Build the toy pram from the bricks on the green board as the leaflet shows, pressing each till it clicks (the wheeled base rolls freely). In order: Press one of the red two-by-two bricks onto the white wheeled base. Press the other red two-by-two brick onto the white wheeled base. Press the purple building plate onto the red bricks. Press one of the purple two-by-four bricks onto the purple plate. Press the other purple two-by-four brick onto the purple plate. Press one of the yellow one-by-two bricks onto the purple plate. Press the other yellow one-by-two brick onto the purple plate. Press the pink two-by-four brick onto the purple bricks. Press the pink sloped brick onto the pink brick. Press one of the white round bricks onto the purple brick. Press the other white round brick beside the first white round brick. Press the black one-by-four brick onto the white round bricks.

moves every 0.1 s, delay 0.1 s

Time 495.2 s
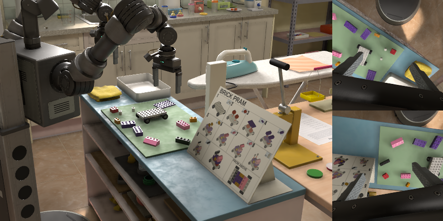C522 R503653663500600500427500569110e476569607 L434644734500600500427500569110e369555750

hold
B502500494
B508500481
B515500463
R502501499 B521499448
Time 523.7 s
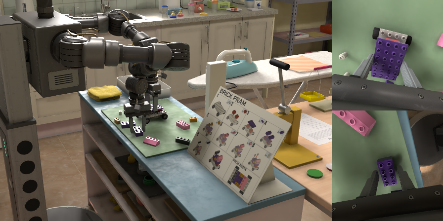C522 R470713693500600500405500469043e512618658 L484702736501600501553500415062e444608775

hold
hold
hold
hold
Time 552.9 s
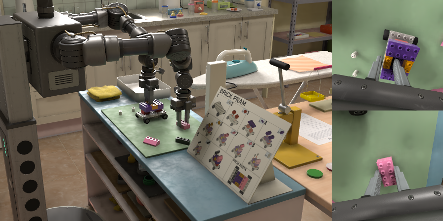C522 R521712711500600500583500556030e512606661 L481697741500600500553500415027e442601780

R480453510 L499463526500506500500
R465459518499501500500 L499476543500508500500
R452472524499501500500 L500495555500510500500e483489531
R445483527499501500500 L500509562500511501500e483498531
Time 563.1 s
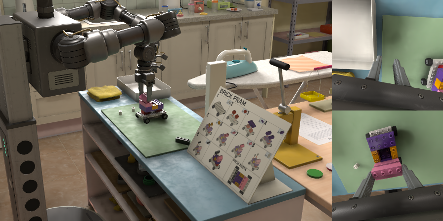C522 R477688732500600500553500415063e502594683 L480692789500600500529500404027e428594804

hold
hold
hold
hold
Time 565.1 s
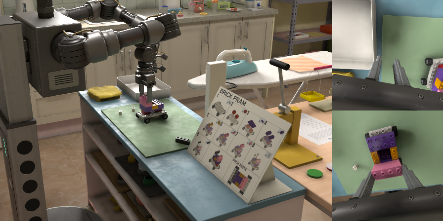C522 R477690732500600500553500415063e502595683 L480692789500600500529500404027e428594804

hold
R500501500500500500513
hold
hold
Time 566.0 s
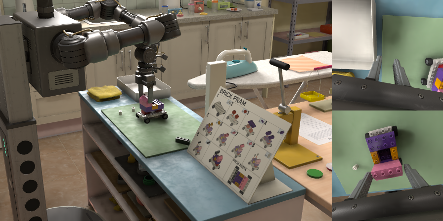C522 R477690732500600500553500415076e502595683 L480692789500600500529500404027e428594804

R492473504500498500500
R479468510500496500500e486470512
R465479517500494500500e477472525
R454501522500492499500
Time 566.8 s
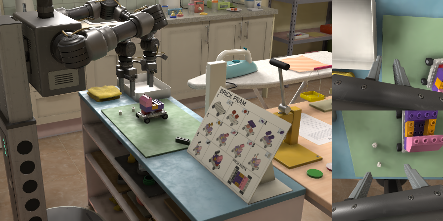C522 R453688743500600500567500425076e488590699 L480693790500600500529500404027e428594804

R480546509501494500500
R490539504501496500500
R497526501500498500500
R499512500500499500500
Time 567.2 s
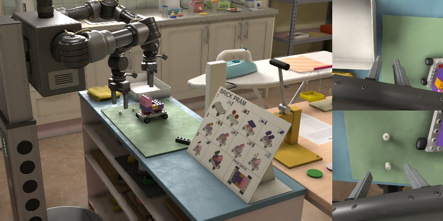C522 R445705747500600500572500431076e481604708 L480693789500600500529500404027e428594804

R500503500
hold
hold
hold
hold
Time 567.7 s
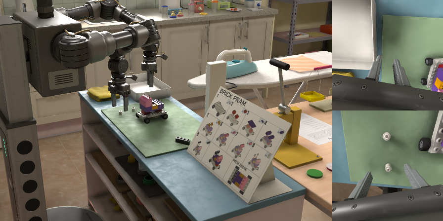C522 R445707747500600500573500431076e481606709 L480692789500600500529500404027e428594804

R500509499500500500460
R500518498500500500460
R500518499500500500460e501518498
R501511500500500500462e503516496
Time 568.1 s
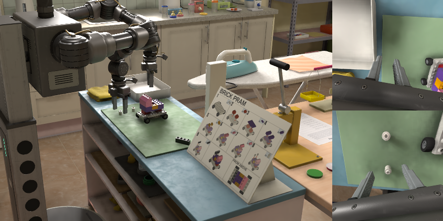C522 R445712746500600500573500431058e481609709 L480692789500600500529500404027e428594804

R501505500
R500501499
hold
hold
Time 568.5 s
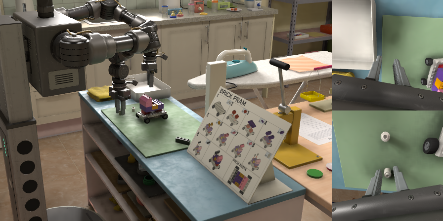C522 R445714746500600500573500431028e481613708 L480693789500600500529500404027e428594804

L500500500
hold
R500500500
hold
hold
R500500500500500500472
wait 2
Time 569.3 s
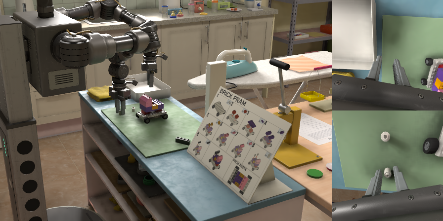C522 R446714746500600500573500431028e481613708 L480693789500600500529500404027e428594804

hold
hold
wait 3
R500487500
R500471500
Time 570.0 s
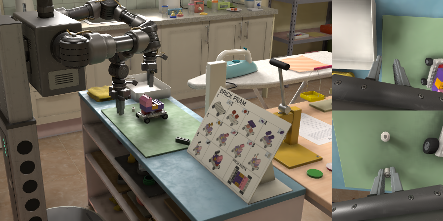C522 R446714746500600500573500431014e481613708 L480693789500600500529500404027e428594804

R503454499
R508444497
R524444495
R541452491
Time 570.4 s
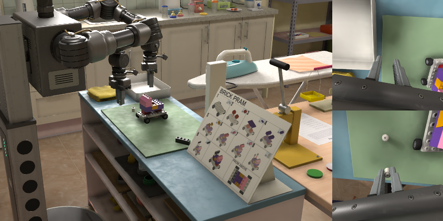C522 R447697746500600501573500431014e484602706 L480693789500600500529500404027e428594804

R556466488
R562478486 L500501498
R566484486e523483464 L493504489
R565488487 L485507477
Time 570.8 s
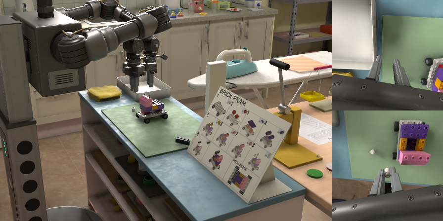C522 R467682742500600500573500431014e494590693 L480693789500600500529500404027e428594804

R562502487 L475512462
R553517488 L469516452
R535529492 L465519447
R517530497 L467520449
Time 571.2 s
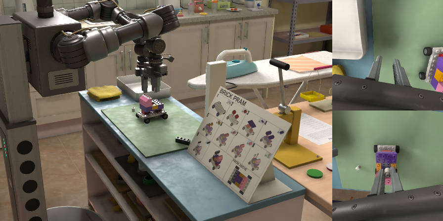C522 R491682737499600500573500431014e501589682 L472697776500600500529500404027e428597805

R504523500 L473521460
R499513500 L481521473e509515489
R499506500 L490513486
R499504500 L497505495
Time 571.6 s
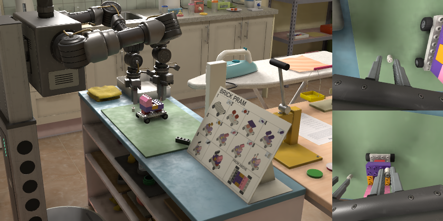C522 R496692736500600500573500431014e502595682 L461706759500600500529500404027e432603801

R500502500
hold
hold
hold
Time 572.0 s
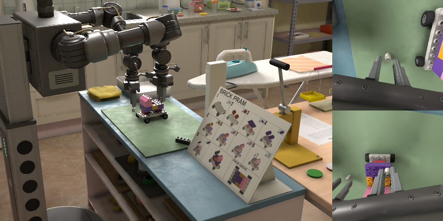C522 R496693736500600500573500431014e502596682 L460707758500600500529500404027e432604800

hold
R500500500
R500501500
hold
R500502500
hold
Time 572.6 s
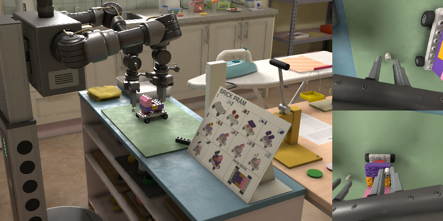C522 R496693736500600500573500431014e503596682 L460707758500600500529500404027e432604800

R500502500
R499502500
R499504500
R499505500
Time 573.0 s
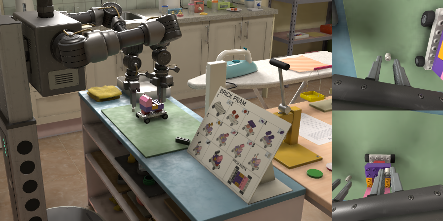C522 R496694736500600500573500431014e502597682 L460707758500600500529500404027e432604800

R500506500 L500502500
R500503500 L500510500
R500501500 L500518499
L500518499
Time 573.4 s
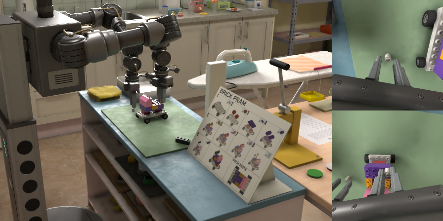C522 R496694736500600500573500431014e502597682 L460709758500600500528500404027e432605800

L501511500500500499500
hold
hold
L500500500
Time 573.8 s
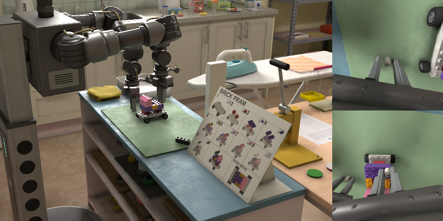C522 R496694736500600500573500431014e503597682 L460713757500600500528500404027e433609800

hold
hold
hold
R500501500500500500513 L500500500500500500473
R500500500
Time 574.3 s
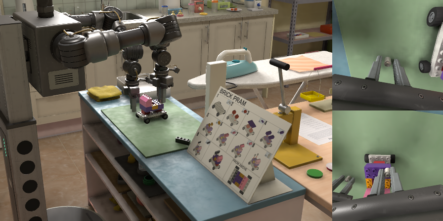C522 R496694736500600500573500431014e503597682 L460713757500600500528500404027e433609800

R500499500
hold
hold
hold
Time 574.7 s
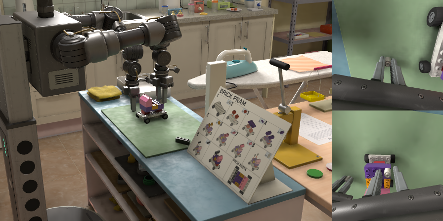C522 R496694736500600500573500431027e503597682 L460713758500600500528500404014e433609800

hold
hold
R500486499500498500500
R501472495500495500500 L501497500
R507466479500483500500 L504486498
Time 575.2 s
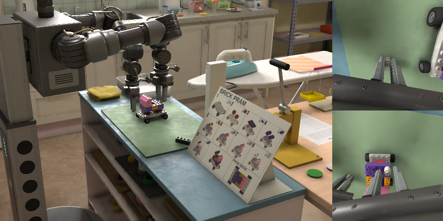C522 R496691736500600500574500433027e503596682 L460713758500600500528500404014e433609800

R513473459500470500500e512469460 L511473495
R520491444500458500500 L526461489
R522512437500451501500 L541455483
R523524435500445501500 L551456479
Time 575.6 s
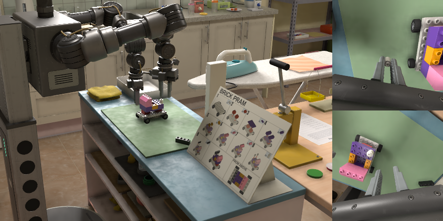C522 R502683720501600500596499471027e507585668 L467702755501600500528500404014e434603797

R522526434500442501500 L554462479
R522525435500442500500e512516442 L544479482
R521525436500445500500e510525438 L531496487
R521526437499450500500e506529439 L516507494
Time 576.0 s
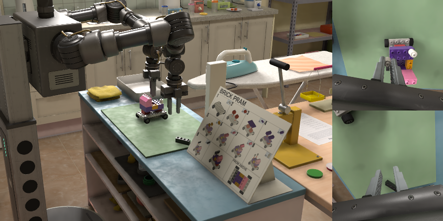C522 R511694693499600501588500547027e513588645 L487689747500600500528500404014e441594782

R520526441499456499500e501531442 L506509498
R516526453500469499500e499530453 L500507500e501502497
R510523469500482500500e498523471 L499503501
R506514485500492500500
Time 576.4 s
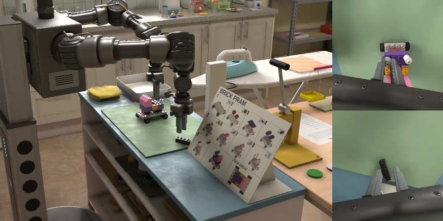C522 R519704672500600500552500585027e514600622 L489692746500600500529500404014e443597778

R502506495 L499502501
hold
hold
hold
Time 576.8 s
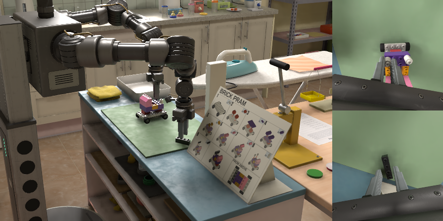C522 R520707670500600500548500587027e514603619 L489693747500600500529500404014e443596778

hold
L500501500
hold
L500501501
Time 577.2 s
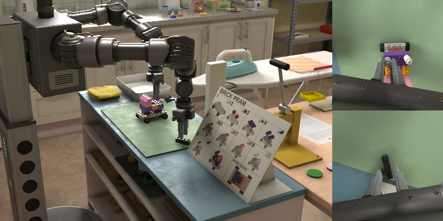C522 R520707669500600500549500587027e514603619 L489693746500600500529500404014e443597777

L500501500
L500502500
L500503500
L500504500
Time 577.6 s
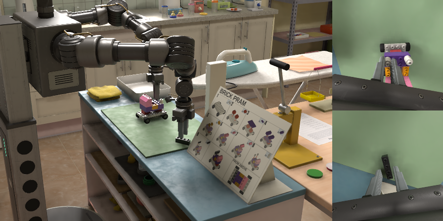C522 R520707669500600500549500587027e514603619 L489693746500600500529500404014e443597777

L500505500
R500502500 L500505500
R500511500
R500520500 L500501500
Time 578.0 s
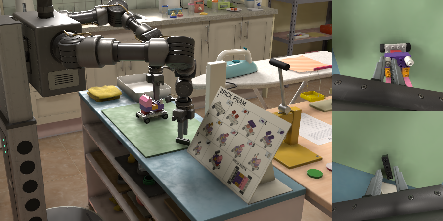C522 R520707669500600500549500587027e514603619 L489694746500600500529500404014e443598777

R500519500
R500511500
R500504500
hold
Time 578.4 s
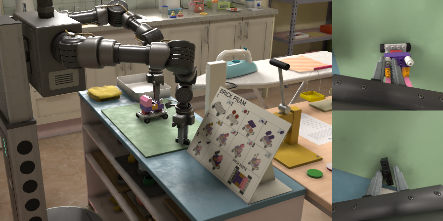C522 R520713669500600500549500587027e514608620 L490694747500600500529500404014e443598777

R500500500
hold
hold
hold
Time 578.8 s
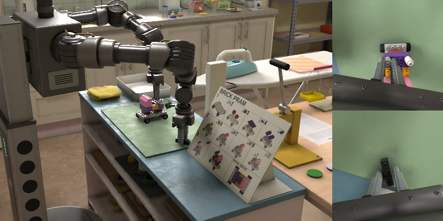C522 R520714669500600500549500587027e514608620 L489694746500600500529500404014e443598777

R500500500500500500473 L500500500500500500537
L500499500
hold
hold
hold
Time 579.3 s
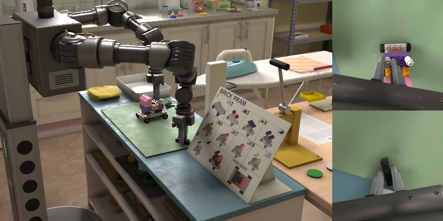C522 R520714669500600500549500587015e514608620 L489694746500600500528500404014e443598777

hold
hold
hold
hold
